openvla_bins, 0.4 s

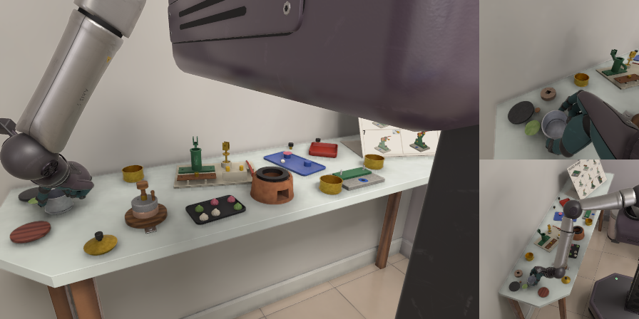R -416 80 672, -57 64 51, 40 -33 86, 35, tips 15 11 124, 15 79 125, 6 44 68, -10 40 61, -21 40 55. Base. Camera 352, 0 -93 -36

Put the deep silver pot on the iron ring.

128 119 125 128 128 128 55 128 129 128 128 128 128 128 128 125 128 129 126 127 129 126 128 128 128
